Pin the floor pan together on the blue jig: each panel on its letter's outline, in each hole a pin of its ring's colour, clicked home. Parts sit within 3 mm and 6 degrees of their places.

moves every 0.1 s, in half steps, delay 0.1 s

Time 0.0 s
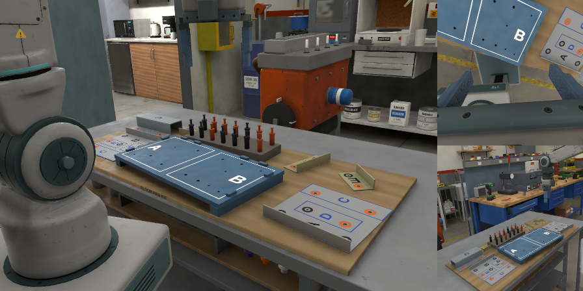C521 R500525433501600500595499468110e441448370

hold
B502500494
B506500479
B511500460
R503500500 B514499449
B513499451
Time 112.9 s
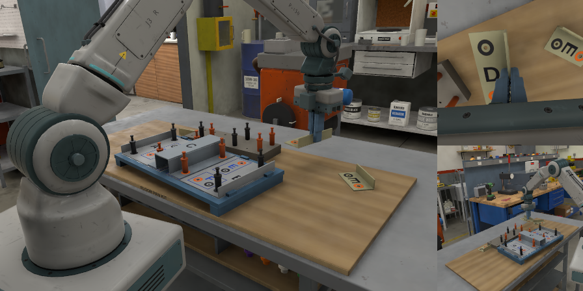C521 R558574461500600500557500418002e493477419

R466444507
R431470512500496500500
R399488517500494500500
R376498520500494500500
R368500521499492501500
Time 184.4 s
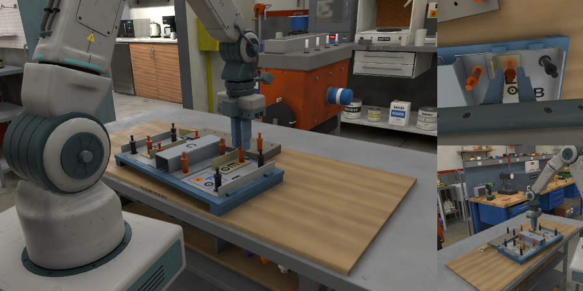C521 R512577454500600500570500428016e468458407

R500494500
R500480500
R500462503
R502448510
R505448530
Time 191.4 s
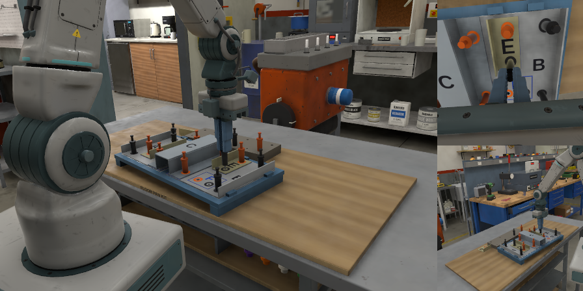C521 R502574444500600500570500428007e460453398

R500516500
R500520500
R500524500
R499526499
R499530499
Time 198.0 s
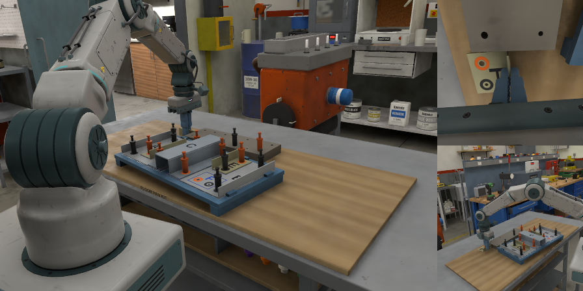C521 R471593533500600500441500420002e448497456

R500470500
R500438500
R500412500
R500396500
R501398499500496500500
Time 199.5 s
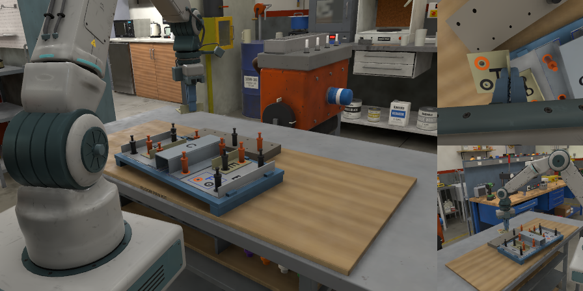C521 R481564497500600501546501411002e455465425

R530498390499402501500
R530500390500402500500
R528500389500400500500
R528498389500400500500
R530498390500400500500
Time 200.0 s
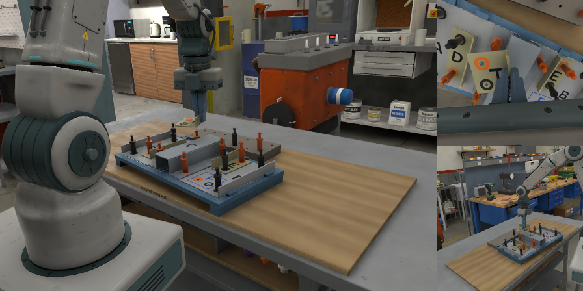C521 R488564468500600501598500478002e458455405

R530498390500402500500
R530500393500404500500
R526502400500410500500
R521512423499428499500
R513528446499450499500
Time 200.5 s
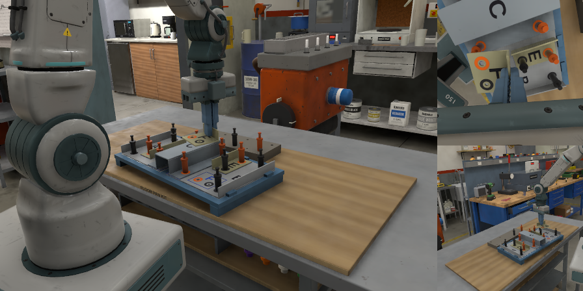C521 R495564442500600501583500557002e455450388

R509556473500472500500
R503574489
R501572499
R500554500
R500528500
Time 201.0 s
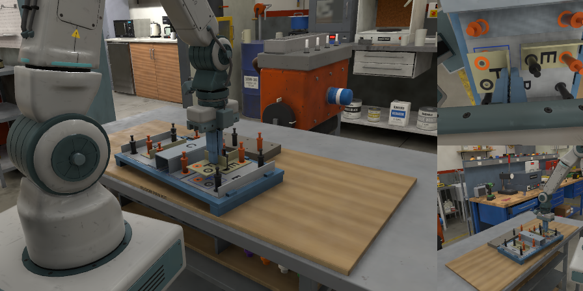C521 R497579437500600500571500570002e461452393

R500510500
hold
hold
R500502500497500500500
R501504499
R500510500
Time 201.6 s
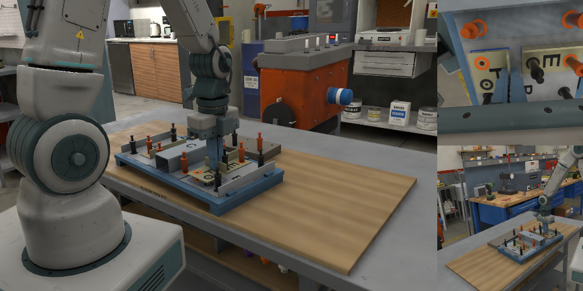C521 R497582436500600500572500570002e463453395

R500514500499500499500
R500516500
R500512500
hold
hold
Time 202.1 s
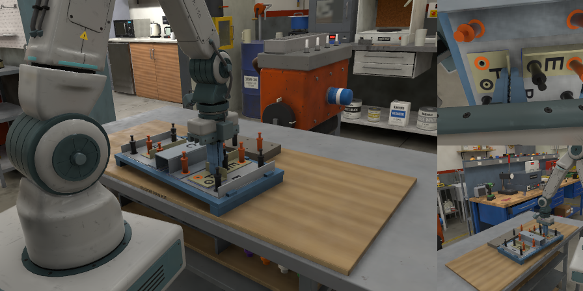C521 R497585437500600498572501570002e465454398

hold
R500502500500500500513
hold
hold
hold
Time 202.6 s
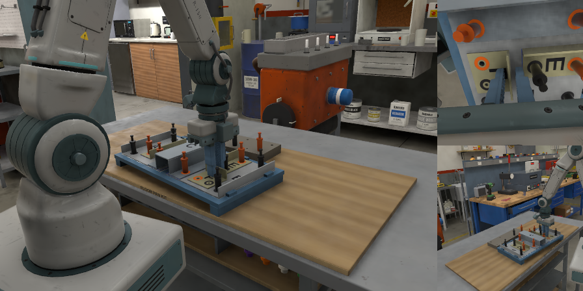C521 R497585436500600499572501570015e466454398

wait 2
R500486500
R500470500
R500438500
R501416501
R506418508500508500500
R515438519500522500500
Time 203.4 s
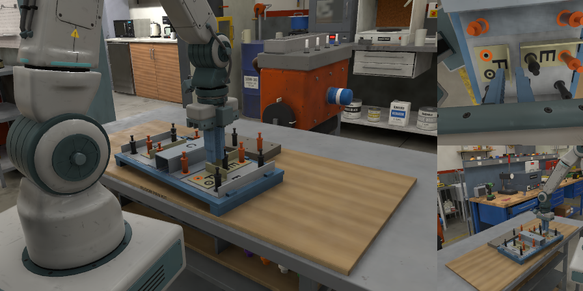C521 R497574437501600499572501570015e459451391

R531468540500546500500
R545488560500568500511
R556500575500586500500
R560502585500594500500
R563502587500598500500
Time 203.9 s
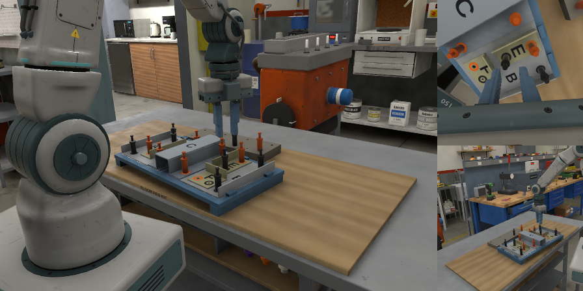C521 R505565448500600499595500532026e462453395

R565502586501598499500
R563502585501598499500
R560502579501592499500
R548512565501576499500
R535524547501556499500
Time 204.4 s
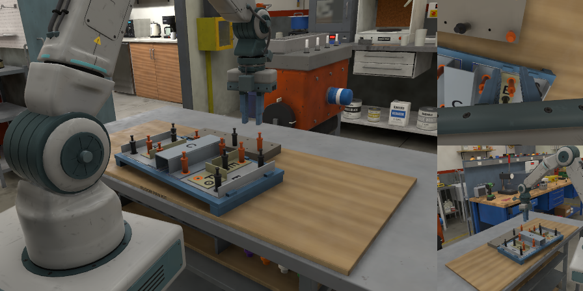C521 R521566469500600500586500450026e471462413

R518532525500532500500
R507530510
R501520501
R499508499501500499500
R500500500
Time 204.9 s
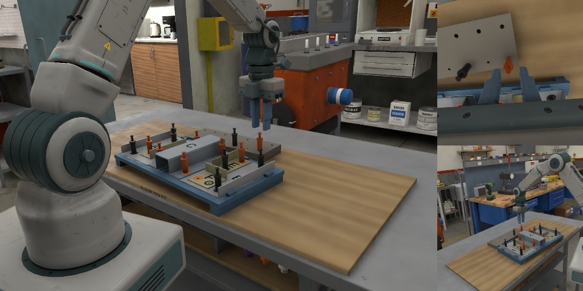C521 R526572476500600500570500428026e475468421

hold
hold
hold
R497508500
R496518502
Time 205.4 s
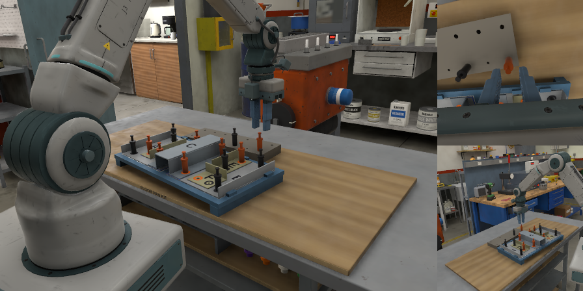C521 R526572476500600500570500428026e475468421

R494538503
R499554501
R500562500
R501554499
R500534500
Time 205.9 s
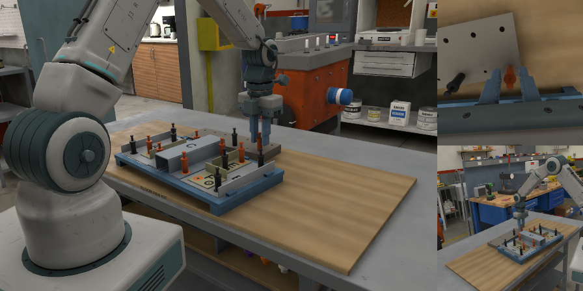C521 R525584476500600500570500428026e477471425

R500516500
hold
hold
R500500500500500500474
hold
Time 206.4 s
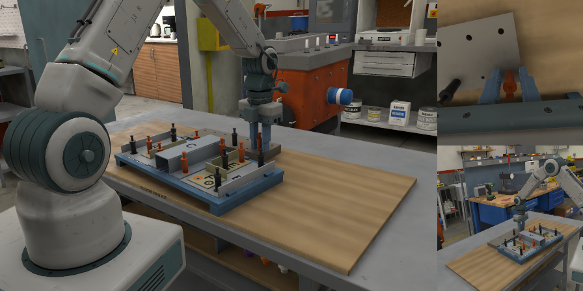C521 R525587476500600500570500428026e479473427

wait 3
R500496500
R500494500
R500490500
R500486500
R500484500
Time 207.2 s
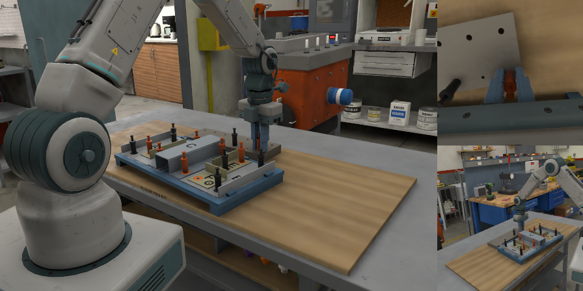C521 R525587476500600500570500428015e478473426

hold
hold
hold
R500484500
hold
R500482500
hold
hold
R500480500
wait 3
R500480500
R500478500
hold
hold
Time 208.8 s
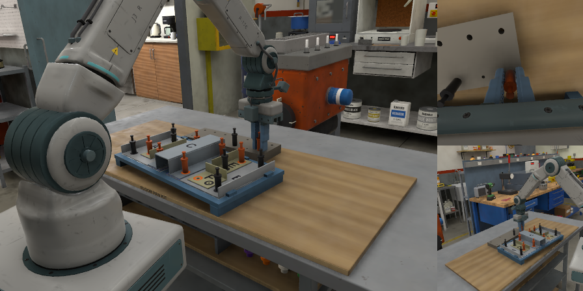C521 R525587476500600500570500428015e478473426

R500478500
hold
R500476500
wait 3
R500476500
hold
hold
R500476500
hold
hold
R500476500
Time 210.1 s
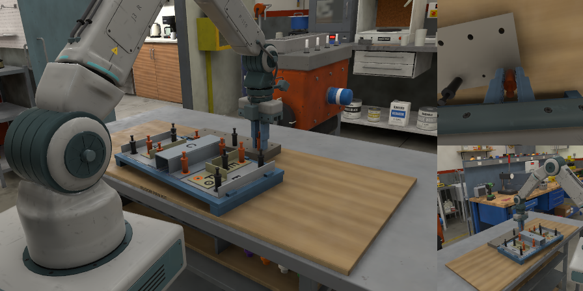C521 R525586476500600500570500428015e478473426

hold
hold
hold
hold
hold
hold
hold
hold
hold
R499478499
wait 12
R500478497
hold
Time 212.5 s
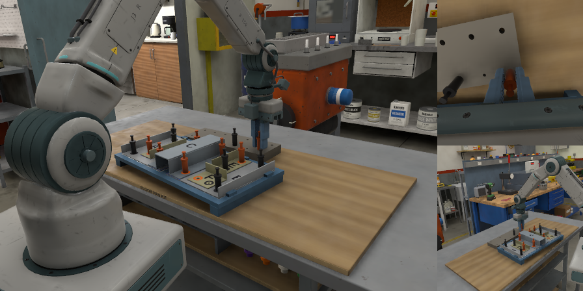C521 R525585477500600500570501428015e478472425

hold
hold
hold
hold
R499478499
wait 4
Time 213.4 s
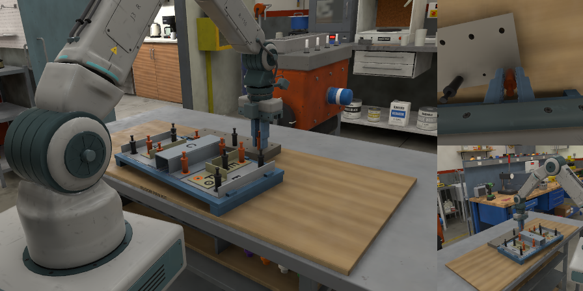C521 R525585476500600500570500428016e478472425

R499478499
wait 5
R499478499
hold
hold
hold
R500478497
hold
hold
hold
hold
R499478499
hold
hold
hold
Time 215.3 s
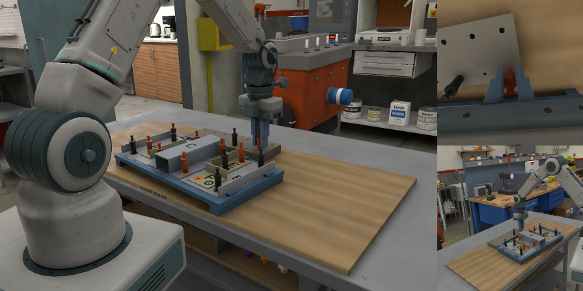C521 R526584477500600500570500428016e478472425

hold
hold
R499480499
hold
hold
R500480497
hold
hold
R500480497
hold
R499480499
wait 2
R499480499
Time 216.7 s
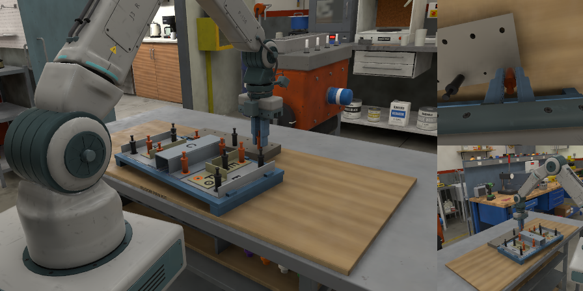C521 R526583477500600500570500428015e477472425

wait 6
R500480497
hold
hold
hold
R499480499
hold
hold
R499480499
hold
hold
R500480497
hold
R500478497
hold
hold
hold
hold
R499478499
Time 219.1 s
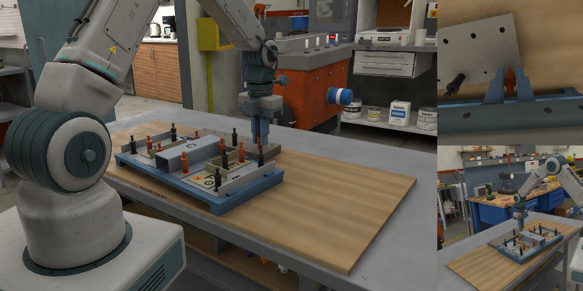C521 R526583477500600500570500428015e477471425

hold
hold
hold
hold
R500478497
hold
hold
hold
R499478499
hold
hold
hold
R500478497
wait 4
R499478499
hold
hold
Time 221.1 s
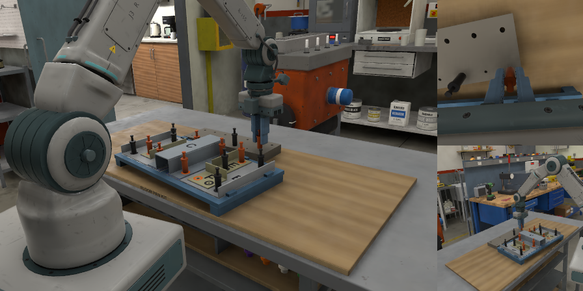C521 R526582477500600500570500428015e477471424

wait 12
R500480497
hold
hold
hold
hold
R499480499
hold
hold
hold
hold
R499480499
hold
hold
hold
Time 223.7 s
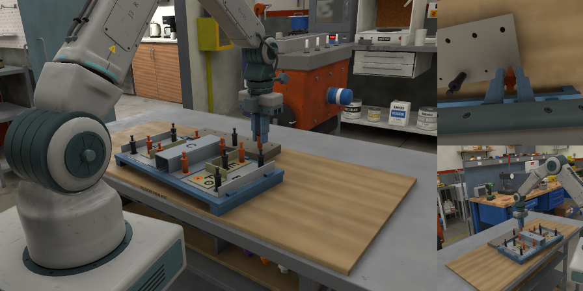C521 R526581477500600500570500428015e477471424

R500480497
hold
hold
hold
hold
R497480497
hold
hold
R499480499
hold
hold
hold
hold
hold
hold
hold
R500480497
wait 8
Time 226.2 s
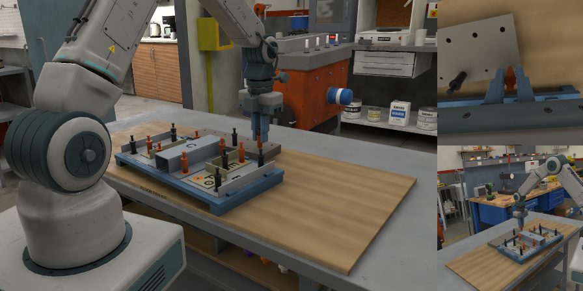C521 R526581477500600500570500428015e477471424

hold
hold
hold
R499480499
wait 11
R498480496
hold
hold
hold
R499480499
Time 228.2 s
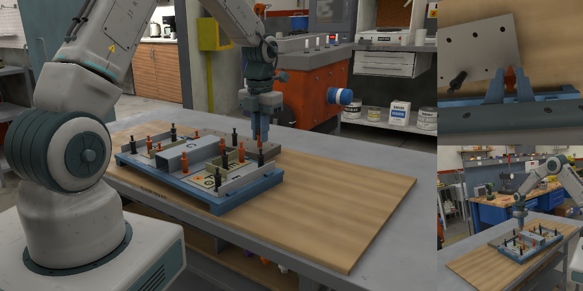C521 R526580477500600500570500428015e477470424

hold
hold
hold
hold
hold
hold
hold
hold
R499480499
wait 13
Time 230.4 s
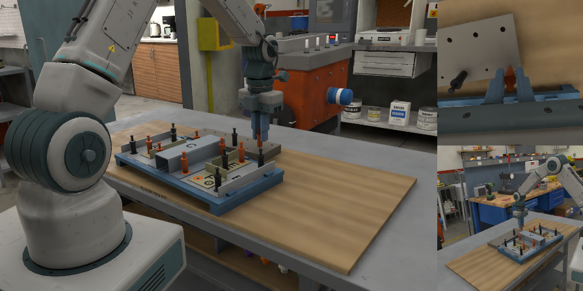C521 R526580477500600500570500428015e477470424

hold
R498480496
hold
hold
hold
R499480499
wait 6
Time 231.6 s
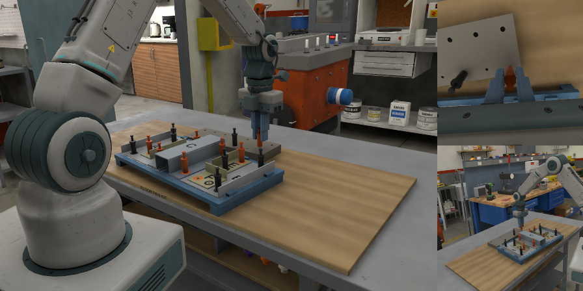C521 R526580477500600500570500428015e476470424

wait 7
R499480499
hold
hold
hold
hold
hold
hold
R500480497
hold
hold
R497478497
hold
hold
hold
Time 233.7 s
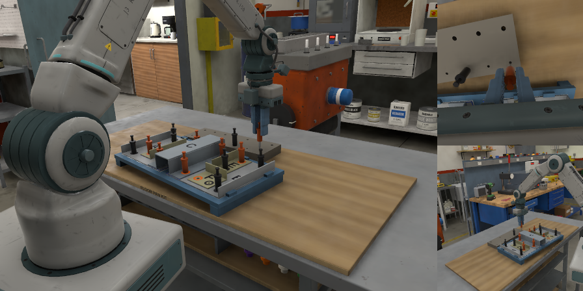C521 R525576476501600501570500428015e476469422

R499504499499500501500
hold
hold
hold
hold
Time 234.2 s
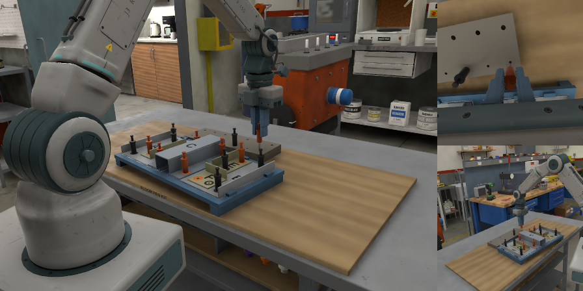C521 R525577476500600500570500428015e476469423

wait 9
R500498500
hold
hold
hold
hold
R500486500
R500470500
R500438500
R499416499
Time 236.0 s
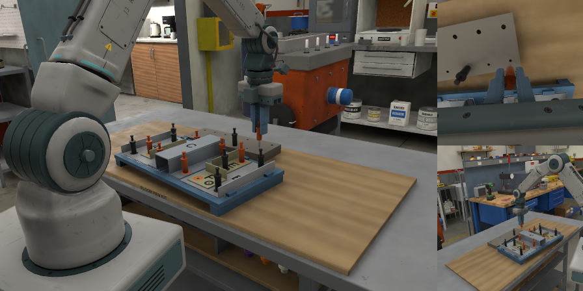C521 R525574476500600500570500428015e475468422

R496412493
R485430483
R464460460
R440484435
R423496413
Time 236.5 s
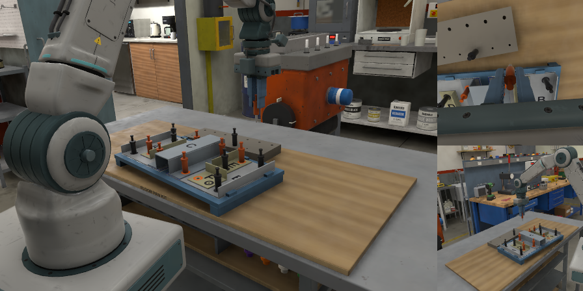C521 R522557473500600500570500428015e469461413

R414498402
R410500398
R408500396
R412500400
R420502410
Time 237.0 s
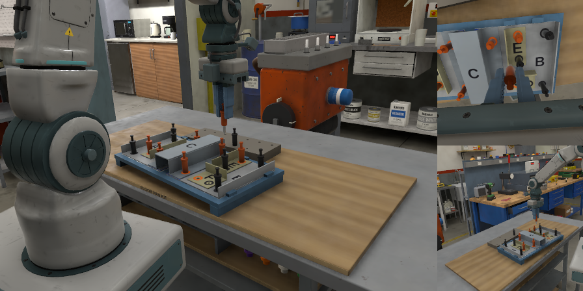C521 R500556449500600501570500428015e454450391

R439512431
R459528456
R481556479
R493574493
R499570499
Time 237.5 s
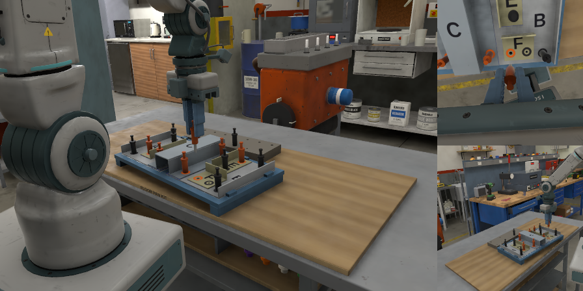C521 R487562433500600500570500428015e446448378

R500550500
R501526499
hold
hold
hold
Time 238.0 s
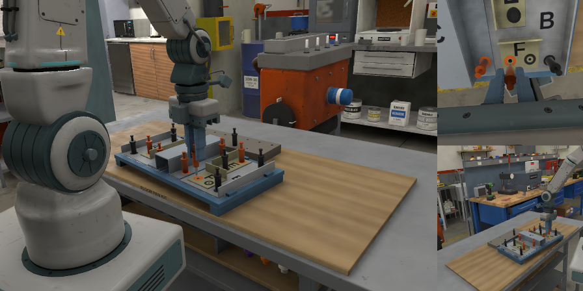C521 R487574433500600500570500428015e451449387

R501500501
R503500503
R506502503
R504504501
R501508501
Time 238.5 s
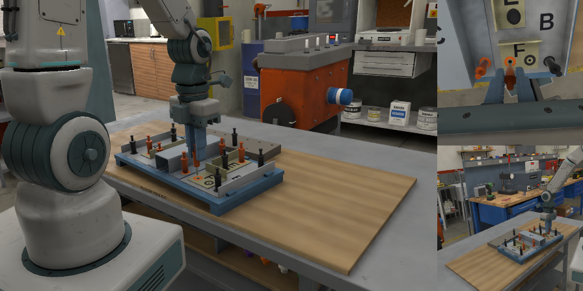C521 R487574433500600500570500428015e451449387

R500510500
R500512500
R500512500
R500512500
R499510499
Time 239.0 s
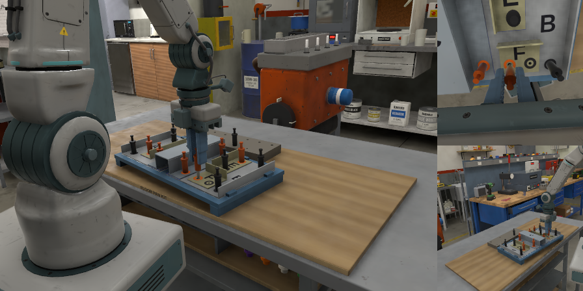C521 R487576433500600500570500428015e453450389

R500510500
R500512500
R500516500
R501516499
R501514499
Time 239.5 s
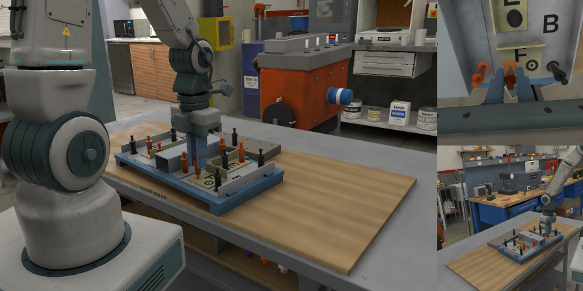C521 R487579434499600501570501428015e454450392

R501514499
R501518499
R501522499
R501524499
R501524499
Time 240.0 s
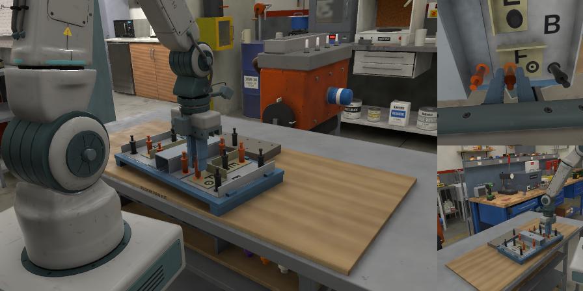C521 R487580434500600501570501428015e455451393

R501522499
R501526499
R501528499
hold
hold
